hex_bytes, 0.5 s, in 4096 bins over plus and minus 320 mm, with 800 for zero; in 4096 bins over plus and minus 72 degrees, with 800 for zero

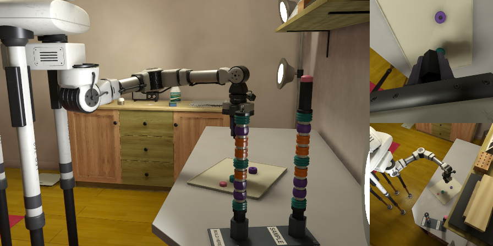R 199 322 1307, 0 100 0, 83 0 -55, 27. Base. Camera 499, 0 21 98, 100 1 0

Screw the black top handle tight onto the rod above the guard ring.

4FC91564980D7FFBDBFE9800800800
